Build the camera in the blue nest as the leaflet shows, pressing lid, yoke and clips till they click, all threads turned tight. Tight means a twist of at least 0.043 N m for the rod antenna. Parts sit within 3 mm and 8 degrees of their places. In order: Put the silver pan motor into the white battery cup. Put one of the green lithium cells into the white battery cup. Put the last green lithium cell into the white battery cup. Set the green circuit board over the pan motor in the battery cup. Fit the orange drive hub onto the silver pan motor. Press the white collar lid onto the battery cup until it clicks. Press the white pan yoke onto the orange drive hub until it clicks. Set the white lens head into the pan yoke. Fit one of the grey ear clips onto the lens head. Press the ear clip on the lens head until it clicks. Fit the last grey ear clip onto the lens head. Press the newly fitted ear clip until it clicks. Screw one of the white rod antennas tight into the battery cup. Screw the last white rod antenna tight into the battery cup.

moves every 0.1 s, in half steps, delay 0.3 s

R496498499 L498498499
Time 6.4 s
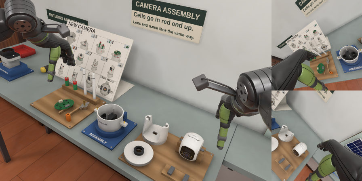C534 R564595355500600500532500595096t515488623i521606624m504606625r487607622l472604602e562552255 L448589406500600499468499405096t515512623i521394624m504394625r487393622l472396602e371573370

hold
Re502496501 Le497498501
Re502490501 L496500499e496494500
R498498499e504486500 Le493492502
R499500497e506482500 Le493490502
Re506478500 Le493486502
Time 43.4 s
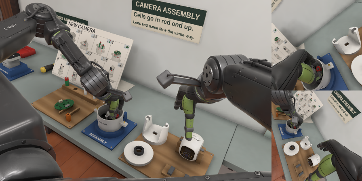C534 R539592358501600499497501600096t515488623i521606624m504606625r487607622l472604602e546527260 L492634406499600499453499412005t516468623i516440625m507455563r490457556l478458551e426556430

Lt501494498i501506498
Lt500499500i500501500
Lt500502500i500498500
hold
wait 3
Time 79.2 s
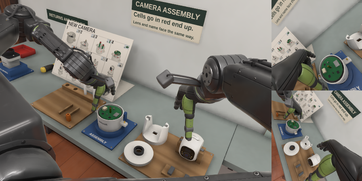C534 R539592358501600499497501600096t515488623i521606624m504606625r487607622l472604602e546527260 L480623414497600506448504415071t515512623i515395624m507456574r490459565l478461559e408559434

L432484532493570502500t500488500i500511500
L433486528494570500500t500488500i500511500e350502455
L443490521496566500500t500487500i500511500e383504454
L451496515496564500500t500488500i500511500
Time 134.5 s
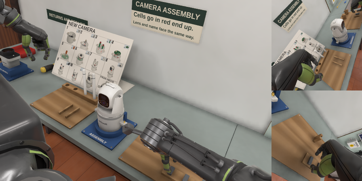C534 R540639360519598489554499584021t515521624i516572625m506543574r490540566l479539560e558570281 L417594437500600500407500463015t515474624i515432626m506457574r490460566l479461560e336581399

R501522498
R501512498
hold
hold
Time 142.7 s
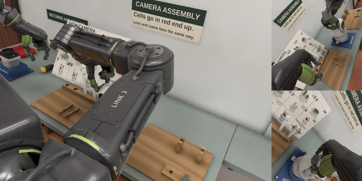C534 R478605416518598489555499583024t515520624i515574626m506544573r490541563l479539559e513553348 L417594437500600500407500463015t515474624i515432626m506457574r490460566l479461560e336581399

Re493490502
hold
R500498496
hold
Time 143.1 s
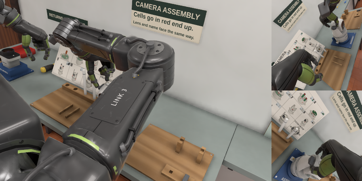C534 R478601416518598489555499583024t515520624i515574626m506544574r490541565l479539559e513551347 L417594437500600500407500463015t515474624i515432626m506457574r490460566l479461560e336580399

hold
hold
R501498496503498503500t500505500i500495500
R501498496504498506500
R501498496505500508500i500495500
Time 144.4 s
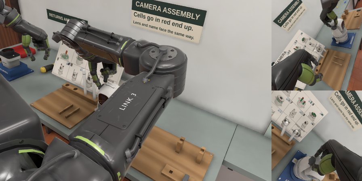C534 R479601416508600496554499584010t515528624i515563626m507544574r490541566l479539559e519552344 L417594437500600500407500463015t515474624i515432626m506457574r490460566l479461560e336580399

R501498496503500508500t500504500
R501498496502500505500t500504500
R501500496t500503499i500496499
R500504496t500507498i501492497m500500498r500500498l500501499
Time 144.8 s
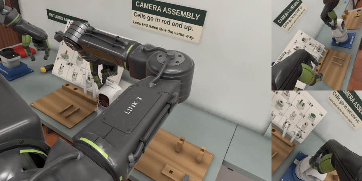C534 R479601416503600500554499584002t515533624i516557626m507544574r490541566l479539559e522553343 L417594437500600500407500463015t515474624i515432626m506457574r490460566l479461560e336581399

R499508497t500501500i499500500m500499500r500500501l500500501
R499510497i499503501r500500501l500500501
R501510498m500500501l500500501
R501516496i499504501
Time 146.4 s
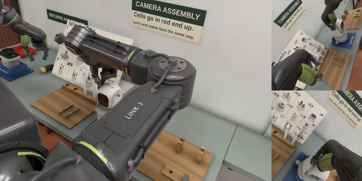C534 R478603416500600503554498584000t516541624i516554624m507544573r490541565l479539559e523556342 L417593436500600500407500463015t515474624i515432626m506457574r490460566l479461560e336581399

Rt499495501i499503501m500499503r500500502l500500502
Rr500500502l500499503
R498496495i499503501
Rm500501502r500500502l500500502
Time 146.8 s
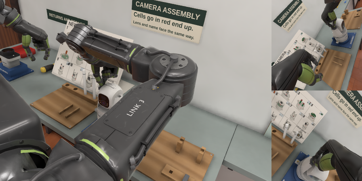C534 R479603416500600501554499584000t516543623i517553624m507544569r490540561l479539555e523554342 L418594437500600500407500463015t515474624i515432626m506457574r490460566l479461560e337581399

hold
Rr500500502
hold
hold
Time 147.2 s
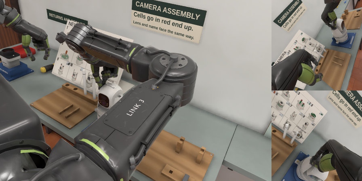C534 R479603415501600501554499584000t515538624i516556625m507543573r490540564l479538558e523554342 L417594437500600500407500463015t515474624i515432626m506457574r490460566l479461560e336581399

R500494496
R501490498
R501496498
R499506497
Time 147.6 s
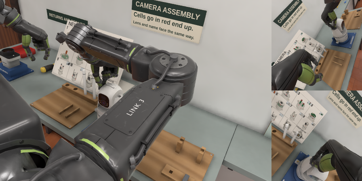C534 R479603416501600501554499584000t515538624i516556625m507544574r490540566l479539559e523554342 L418594437500600500407500463015t515474624i515432626m506457574r490460566l479461560e336581399

R500512496
R501510496
R501516496
R501522496
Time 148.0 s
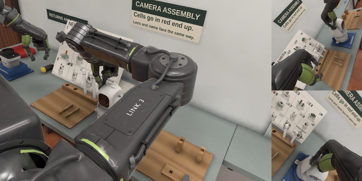C534 R479603416501600501554499584000t515538624i516556625m507544574r490540566l479539559e523554342 L417594437500600500407500463015t515474624i515432626m506457574r490460566l479461560e336581399

R501528496
R502534494i500500501
R504538495t500500501
R506540496
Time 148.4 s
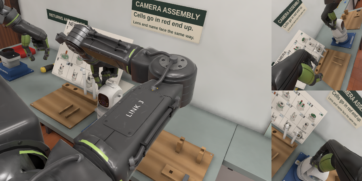C534 R478603416500600502554498584000t515538624i516556625m507544574r490540566l479539559e523555342 L417593436500600500407500463015t515474624i515432626m506457574r490460566l479461560e336580399

Ri500502501
R507540494
R507530494i499502500
R507524494i499503500
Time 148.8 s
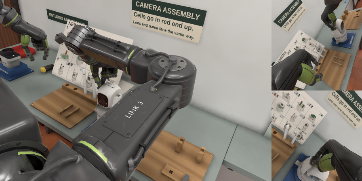C534 R478603416500600503554497584000t515539624i516554626m507544574r490540566l479539559e523556342 L417593436500600500407500463015t515474624i515432626m506457574r490460566l479461560e336581399

hold
Rt499498500
R503500499500500500500t499497501
hold
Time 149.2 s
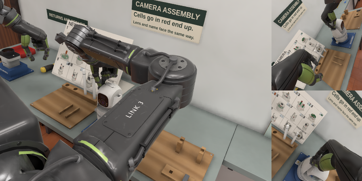C534 R478603416500600502554498584000t515539624i516555625m507544574r490540566l479539559e523555342 L417594437500600500407500463015t515474624i515432626m506457574r490460566l479461560e336581399

R502500501
Ri500499500
Rt500501499
Rt500499499i500500499
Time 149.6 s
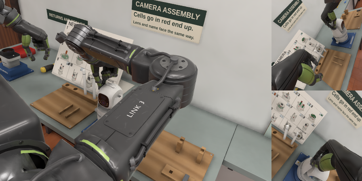C534 R478603416500600502554498584000t515537625i516557626m507544574r490540566l479539559e523555342 L417594437500600500407500463015t515474624i515432626m506457574r490460566l479461560e336581399

R501484496t501486499i499512500
R501460496t501477499i499519500
R514446486t500482499
R532450467t500492500i500509500e525464473
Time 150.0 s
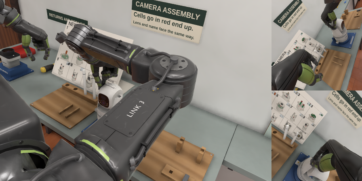C534 R478603416500600502554498584000t515536624i516557625m507544574r490540566l479539559e523555342 L417594437500600500407500463015t515474624i515432626m506457574r490460566l479461560e337581399

R554470448e548470454
R570490435500502500500t500502501e561488442
R579504430498502499500e567504434
R581508429t500501500e565508427
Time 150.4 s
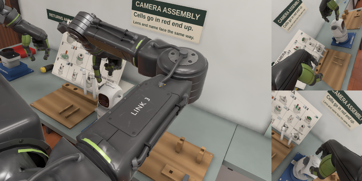C534 R483593412500600502554498584027t515517624i515575626m507544574r490540566l479539559e526550339 L417594437500600500407500463015t515474624i515432626m506457574r490460566l479461560e336581399

R579510428e561512421
R577514429499502502500e557516415
R574524430500502504500e552526411
R574534432502500505500e548534403
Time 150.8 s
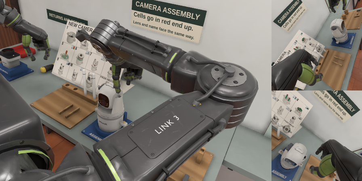C534 R500594397501600502555498584025t515519625i515575626m507544574r490540566l479539559e541549324 L418594437500600500407500463015t515474624i515432626m506457574r490460566l479461560e336581399

R570546435505500508500e539540399
R569554439506502511500
R567558438508502512500
R566558440508500512500
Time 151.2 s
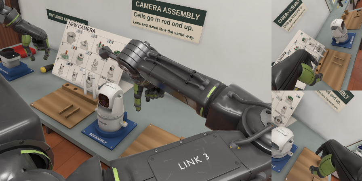C534 R517600383498600504555498583025t515519624i515575626m507544574r490540566l479539559e553555303 L417594437500600500407500463015t515474624i515432626m506457574r490460566l479461560e336581399

R564560439508500512500
R564558439508502512500
R566558440508502512500e485522400
R568560441509502510500e480514408
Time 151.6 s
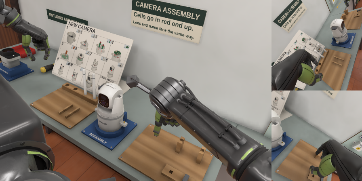C534 R529612372490599509556499583025t515519624i515575626m507544574r490540566l479539559e558565279 L418594437500600500407500463015t515474624i515432626m506457574r490460566l479461560e336581399

R562562445509500510500
R554562450507500509500
R538558463506502507500
R521550480503502503500
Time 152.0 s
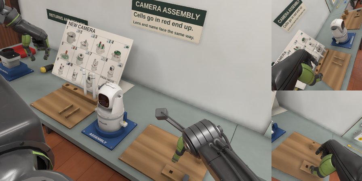C534 R545627358481597515557498582025t515519624i515575626m507544574r490540566l479539559e555571257 L418593437500600500407500463015t515474624i515432626m506457574r490460566l479461560e336581399

R509532493
hold
hold
R498498499
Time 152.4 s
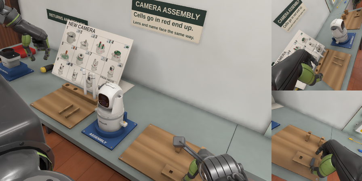C534 R552639352476595519557498582025t515519624i515575626m507544574r490540566l479539559e552574248 L418594437500600500407500463015t515474624i515432626m506457574r490460566l479461560e336581399

hold
R500508500500498500500
R501522503499496502500
R501530503499496502500
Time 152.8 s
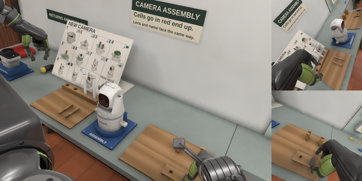C534 R552640352477595519557498582025t515519624i515575626m507544574r490540566l479539559e552575248 L418594437500600500407500463015t515474624i515432626m506457574r490460566l479461560e336581399

R500528500
R499518497
hold
hold
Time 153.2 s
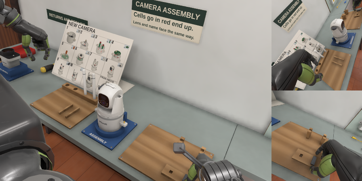C534 R552645353475595517555499583025t515519624i515575626m507544574r490540566l479539559e552576250 L418594437500600500407500463015t515474624i515432626m506457574r490460566l479461560e336581399

hold
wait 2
R502498501
hold
hold
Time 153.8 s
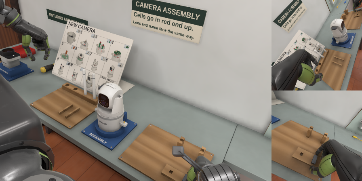C534 R552646352475595518555499583025t515519624i515575626m507544574r490540566l479539559e552577250 L418594437500600500407500463015t515474624i515432626m506457574r490460566l479461560e336581399

hold
R499496497t500505500i500494500
R499496497500498500500
Ri500494500
Rt500504500i500494500
Rt500504500i500494500
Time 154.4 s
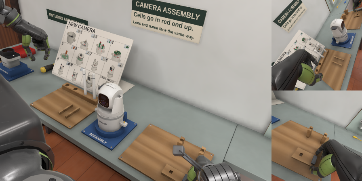C534 R552646353475595518555499583024t515520624i515574626m507544574r490540566l479539559e552577251 L418594437500600500407500463015t515474624i515432626m506457574r490460566l479461560e336581399

Rt500505500i500493500
Rt500501500i500497499
Rt500505499i501493498m500500499r500500499
Rt500510497i501489496m500500497r500500497l500500498
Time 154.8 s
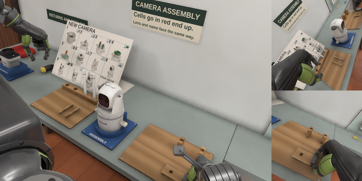C534 R552646353475595517554499584016t516524625i515567626m507544574r490540566l479539559e552577250 L418594437500600500407500463015t515474624i515432626m506457574r490460566l479461560e336581399

Rt501513497i502487497l501500497
Ri501488497m500500497r500500497
R499498497i502488497m500500497r500500497l501501497
R499488497m500500497
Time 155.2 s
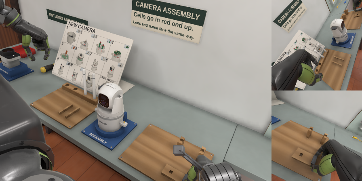C534 R552646353475595517554499584015t515524625i515565625m507544573r490540565l479539559e552577250 L418594437500600500407500463015t515474624i515432626m506457574r490460566l479461560e336581399

R501476498t500512497m500500497r500500497l500500498
R500468500t500509498i501491498m500500497r500500497l500500498
R498472499t500506499i501494499m500500497
R498482499r500501499l500501499
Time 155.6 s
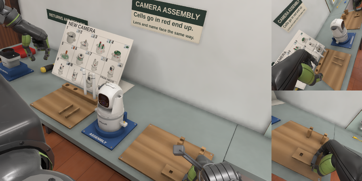C534 R552645352475595517554499584014t516525624i515565626m507544569r490540561l479540555e552577250 L418594437500600500407500463015t515474624i515432626m506457574r490460566l479461560e336581399

Rr500502500
hold
hold
R485482511
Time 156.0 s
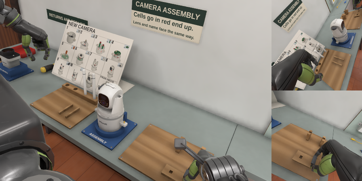C534 R552640353475595517554499584015t515525624i515566626m507544566r490540559l479540553e552575249 L417594437500600500407500463015t515474624i515432626m506457574r490460566l479461560e336581399

R468464528i500494498m500500501l500500501e509494521
R451448543e515488540
R441440552
R438434555502500501500
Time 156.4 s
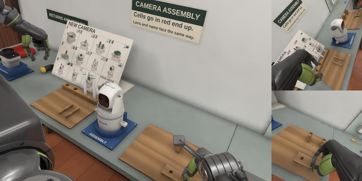C534 R550638354475595517554499584015t515525625i516566626m507544566r490542559l479540553e552575250 L418594437500600500407500463015t515474624i515432626m506457574r490460566l479461560e336581399

R438434555501500503500t501506499
R438432555t501507499i501493499
R438434555t501506499i501494499e510476579
R437434557e505472586
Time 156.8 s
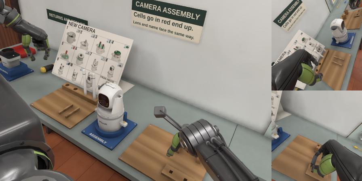C534 R538625366475595518555498584015t515525625i515566625m507544566r490542559l478540554e556573260 L417594437500600500407500463015t515474624i515432626m506457574r490460566l479461560e336581399

R437434557e500468588 Le498504499
R435438556e495470590
R433444558e488472592
R429450562502500501500e479470597 Le501502503
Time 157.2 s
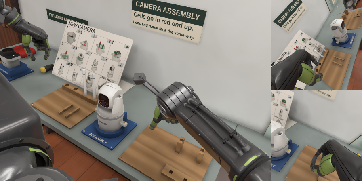C534 R524610379474595518555499584015t516525625i515566626m507544566r490542559l478540554e558568277 L418593437500600500407500463015t515474624i515432626m506457574r490460566l479461560e336580398

R428468564e470478600
R425480565502500501500e466482594
R429492561
R452518541
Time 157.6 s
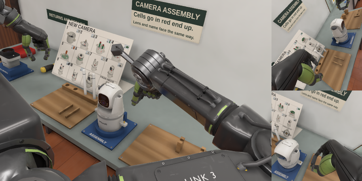C534 R509600393474595518555499584015t516525625i515566626m507544566r490542559l478540554e555562298 L417594437500600500407500463015t515474624i515432626m506457574r490460566l479461560e336580398

R476532518
R492522503
R499506497
hold
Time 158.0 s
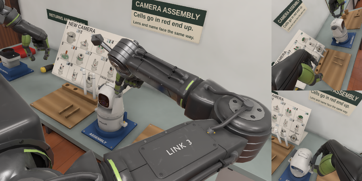C534 R496601404474595519555499584015t516525625i515566626m507544566r490542559l478540554e548560316 L417594437500600500407500463015t515474624i515432626m506457574r490460566l479461560e336581399

hold
hold
hold
hold
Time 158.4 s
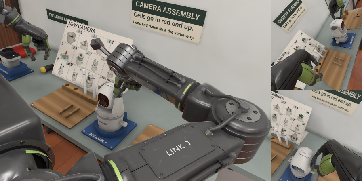C534 R496603405474595519555498584015t516525625i515566626m507544566r490542559l478540554e547562317 L418594437500600500407500463015t515474624i515432626m506457574r490460566l479461560e336581399

R502498494
hold
R500498496
hold
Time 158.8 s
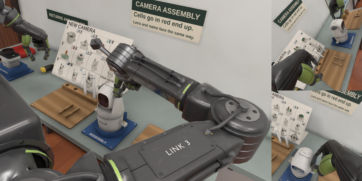C534 R496603405474595519555498584015t516525625i515566626m507544566r490542559l478540554e547562317 L417594437500600500407500463015t515474624i515432626m506457574r490460566l479461560e336581399

R499498497
R501498498500498500500
R501500498498498499500
R503500499
R501500498
R501502498
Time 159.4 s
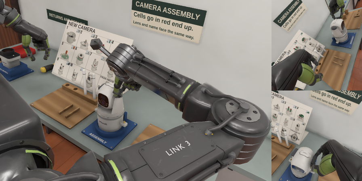C534 R496603405474595519554498584015t516525625i515566626m507544566r490542559l478540554e547562317 L417594437500600500407500463015t515474624i515432626m506457574r490460566l479461560e336581399

R500506496
R500506496
R501506496
R501504498
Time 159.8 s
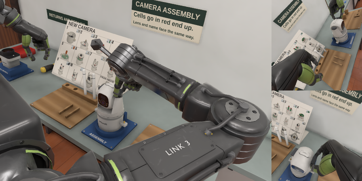C534 R496604405474595518554499584015t516525625i515566626m507544566r490542559l478540554e547562317 L417594437500600500407500463015t515474624i515432626m506457574r490460566l479461560e336581399

R501504498
R499502497
R500500496
hold
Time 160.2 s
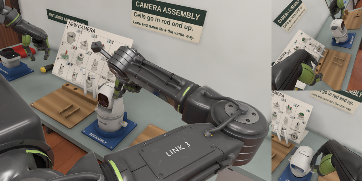C534 R496605405474595518554499584015t516525625i515566626m507544566r490542559l478540554e547563317 L417594437500600500407500463015t515474624i515432626m506457574r490460566l479461560e336581399

hold
hold
Rt500503499i501497499 Lt500495500i500506500
Rt500499500i500499500
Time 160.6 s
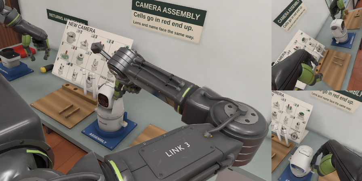C534 R496606405474595518554499584015t516525625i515566626m507544566r490542559l478540554e547564317 L417594437500600500407500463015t515474624i515432626m506457574r490460566l479461560e336581399

Rt500498500i500502500 Lt500495500i500506500
Rt500496500i500504500 Lt500496500i501506500
Rt500493500i500509500m500500502r500499502l500500501 Lt500496500i501506500
Rt500496500i500507500r500500503l500500502 Lt500496500i501505500
Rt500499500i500504500m499500505r499501503l500500503 Lt500495500
